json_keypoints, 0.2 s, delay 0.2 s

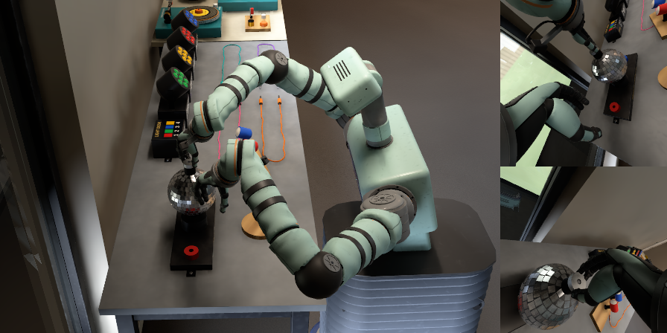R 579 -14 237, -2 -1 -100, 58 -81 -1, 22, tips 9 22 104, 20 57 105, 5 56 105. L 510 186 253, 0 0 -100, -78 62 0, 44, tips 13 -11 104, 20 -67 106, 5 -68 105. Base. Camera 428 1316 1149, 0 -82 -57, -100 2 -1
{"right": {"points": [581.4, -12.7, 357.4, 566.4, 3.5, 237.6, 591.0, -30.6, 237.3], "thumb": [8.9, 22.0, 103.8], "index": [19.6, 57.2, 105.2], "middle": [4.8, 56.1, 105.1]}, "left": {"points": [509.8, 186.6, 373.4, 485.2, 206.3, 253.3, 535.4, 166.5, 253.6], "thumb": [12.7, -10.8, 104.5], "index": [20.4, -67.2, 105.6], "middle": [5.5, -67.8, 105.4]}, "base": [0.0, 0.0, 0.000]}

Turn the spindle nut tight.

{"right": {"points": [582.5, -11.4, 357.0, 559.2, 1.2, 237.5, 598.9, -26.3, 236.6], "thumb": [8.4, 19.3, 104.0], "index": [19.7, 60.9, 105.4], "middle": [5.0, 59.9, 105.5]}, "left": {"points": [510.0, 187.4, 373.2, 485.3, 207.1, 253.1, 535.6, 167.2, 253.3], "thumb": [12.6, -10.9, 104.5], "index": [20.4, -67.3, 105.6], "middle": [5.4, -68.1, 105.3]}, "base": [-0.1, 0.0, 0.000]}
